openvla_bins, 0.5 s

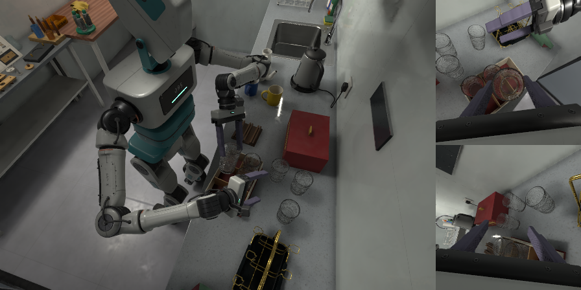R 155 152 860, 70 -9 71, -20 93 31, 98. L 53 21 922, 10 95 30, -80 25 -54, 76. Base. Camera 1000, -1 -58 -81

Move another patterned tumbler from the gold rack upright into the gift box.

166 149 138 63 101 127 196 117 153 152 180 156 112 135 128 128 128
